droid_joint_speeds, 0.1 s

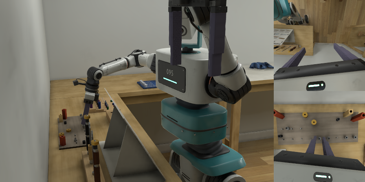R joints 110 101 -119 118 72 -71 -138, 367 -495 50, 25 -10 -96, -35 -94 0, 26. L joints 150 5 112 45 29 115 128, 383 485 508, 0 0 -100, 0 100 0, 128. Torso joints 386. Base. Camera 770 1033 635, -41 -87 -27, -90 43 -2

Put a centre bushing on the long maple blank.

[-0.09, -0.05, -0.09, -0.08, -0.06, 0.18, 0.02, 0.79, 0.00, 0.00, 0.00, 0.00, 0.00, 0.00, 0.00, 0.00, 0.000, 0.000, 0.000, 0.00]
